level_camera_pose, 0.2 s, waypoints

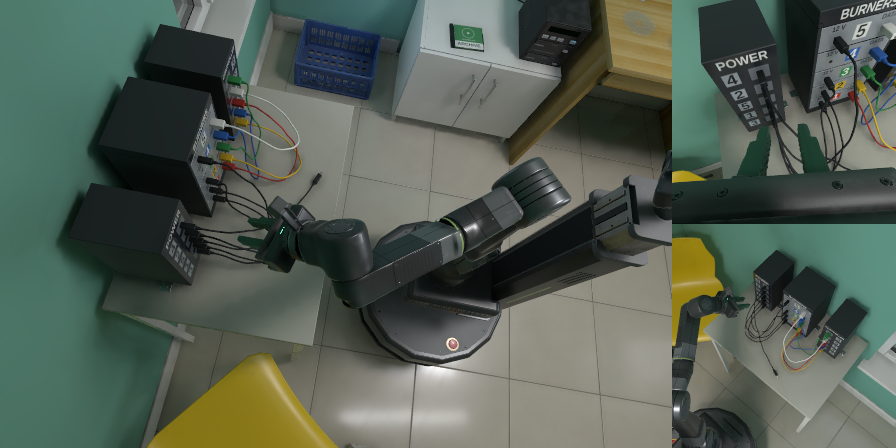R -76 731 263, -70 64 31, 40 0 91, 29. Base. Camera 1754, 11 93 36, 99 -11 0
R481683316430564531540500591029 B500500500

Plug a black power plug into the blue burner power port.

R490684316436564542555500584029
